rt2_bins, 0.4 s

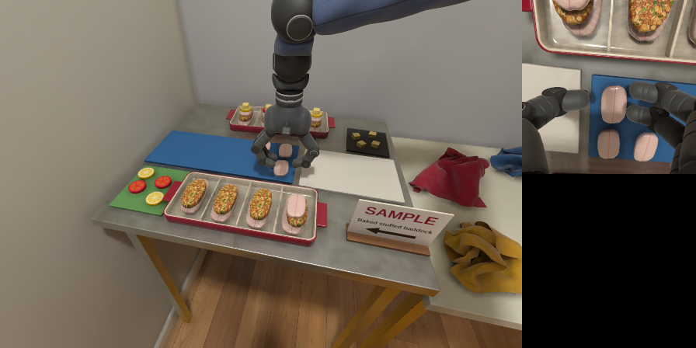R 641 -89 61, -2 0 -100, 22 97 -1, 43, tips 0 -34 159, 15 32 160, -15 32 160. Base. Head -2 41. Camera 140 -8 475, 75 -3 -66, -4 -100 0

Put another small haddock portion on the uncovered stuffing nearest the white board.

0 153 131 110 128 127 130 183 128 128 128 128 128 128 128 128 128 128 128 128 128 128
